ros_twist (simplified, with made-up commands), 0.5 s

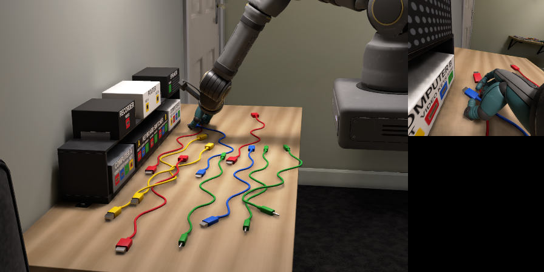R 532 -307 760, 55 -19 -82, -32 -95 0, 14, tips 14 20 90, 15 57 91, 6 36 62. Base. Camera 239 1168 1165, 17 -95 -28, -98 -18 -1

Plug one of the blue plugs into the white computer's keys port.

twist: {linear: {x: -0.010, y: 0.006, z: 0.000}, angular: {x: -0.10, y: -0.21, z: -0.36}}
gripper: {position: 0.016}
thumb: {thumb_x: 0.000, thumb_y: 0.000, thumb_z: 0.000}
index: {index_x: -0.001, index_y: 0.001, index_z: 0.002}
middle: {middle_x: 0.000, middle_y: 0.000, middle_z: 0.000}
cmd_vel: {linear: {x: 0.000, y: 0.000}, angular: {z: 0.000}}
